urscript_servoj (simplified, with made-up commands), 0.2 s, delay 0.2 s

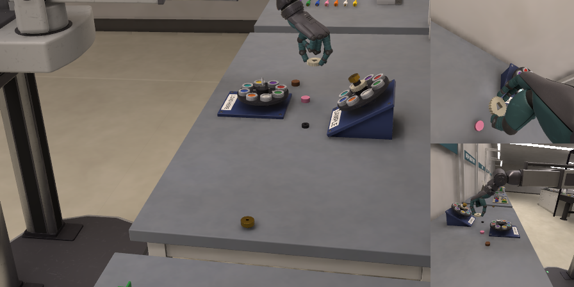R joints -8 87 182 -22 -56 39, 812 63 128, 0 0 -100, 92 -39 0, 37, tips 14 18 122, 24 70 123, 6 70 123, -8 29 69, -17 31 61. Torso joints 708. Base. Camera 969 -1817 831, -21 87 -45, 98 20 -7
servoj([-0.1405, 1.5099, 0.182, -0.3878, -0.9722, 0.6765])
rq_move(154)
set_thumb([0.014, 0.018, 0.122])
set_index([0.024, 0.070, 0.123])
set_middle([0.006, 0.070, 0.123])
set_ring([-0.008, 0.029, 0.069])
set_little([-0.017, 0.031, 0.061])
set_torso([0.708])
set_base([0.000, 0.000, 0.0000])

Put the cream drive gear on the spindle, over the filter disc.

servoj([-0.1732, 1.4996, 0.108, -0.5770, -1.1756, 1.1145])
rq_move(194)
set_thumb([0.015, 0.024, 0.121])
set_index([0.023, 0.066, 0.122])
set_middle([0.006, 0.067, 0.122])
set_ring([-0.008, 0.029, 0.067])
set_little([-0.016, 0.031, 0.062])
